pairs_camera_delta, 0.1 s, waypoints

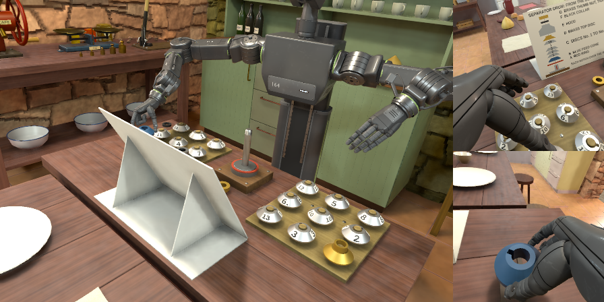R -290 -74 1185, 7 99 -7, -96 5 -27, 43, tips 13 1 105, 12 75 105, 6 38 53, -9 35 48, -18 35 43. L 342 -34 873, -43 60 68, 67 -29 68, 81, tips 13 10 103, 18 -89 104, 3 -90 105, -11 -90 102, -24 -88 86. Base. Camera 1346, 8 -89 -45

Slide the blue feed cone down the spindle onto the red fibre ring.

R: position x=+63 y=-9 z=-28 rotation rx=+1.6 ry=-19.2 rz=-9.6 grip=-14 thumb thumb_x=+0 thumb_y=+13 thumb_z=+0 index index_x=+1 index_y=-12 index_z=+1 middle middle_x=+0 middle_y=+0 middle_z=+0 ring ring_x=+1 ring_y=-2 ring_z=+1 little little_x=+0 little_y=+0 little_z=+0 | L: position x=+1 y=+0 z=+0 | base forward=+0 left=+0 turn_left=+0.0
